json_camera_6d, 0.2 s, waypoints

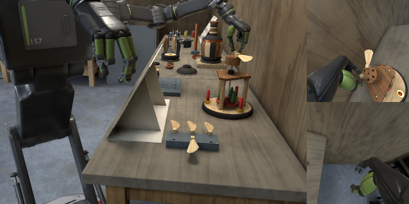R -79 -60 550, 0 93 36, 75 24 -62, 45, tips 15 17 124, 24 77 126, 6 77 125, -10 40 66, -22 40 59. L 345 -220 1121, 0 93 37, -80 -22 56, 7, tips 14 -30 124, 16 -61 126, 7 -44 67, -10 -41 59, -22 -40 54. Base. Camera 464, 1 -93 -36
{"right": {"position": [-0.079, -0.060, 0.550], "rotation": [0.667, -0.268, 0.695, 0.745, 0.244, -0.621], "gripper": 0.045, "thumb": [0.015, 0.017, 0.124], "index": [0.024, 0.077, 0.126], "middle": [0.006, 0.077, 0.125], "ring": [-0.010, 0.040, 0.066], "little": [-0.022, 0.040, 0.059]}, "left": {"position": [0.345, -0.220, 1.121], "rotation": [-0.597, 0.298, -0.744, -0.802, -0.221, 0.555], "gripper": 0.007, "thumb": [0.014, -0.030, 0.124], "index": [0.016, -0.061, 0.126], "middle": [0.007, -0.044, 0.067], "ring": [-0.010, -0.041, 0.059], "little": [-0.022, -0.040, 0.054]}, "base": [0.000, 0.000, 0.000]}

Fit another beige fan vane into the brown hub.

{"right": {"position": [-0.079, -0.060, 0.550], "rotation": [0.667, -0.268, 0.695, 0.745, 0.244, -0.621], "gripper": 0.045, "thumb": [0.015, 0.017, 0.124], "index": [0.024, 0.077, 0.126], "middle": [0.006, 0.076, 0.125], "ring": [-0.010, 0.041, 0.066], "little": [-0.021, 0.040, 0.059]}, "left": {"position": [0.351, -0.234, 1.114], "rotation": [-0.598, 0.299, -0.744, -0.802, -0.222, 0.555], "gripper": 0.005, "thumb": [0.015, -0.033, 0.124], "index": [0.015, -0.062, 0.125], "middle": [0.007, -0.044, 0.072], "ring": [-0.010, -0.041, 0.063], "little": [-0.021, -0.039, 0.056]}, "base": [0.000, 0.000, -0.001]}
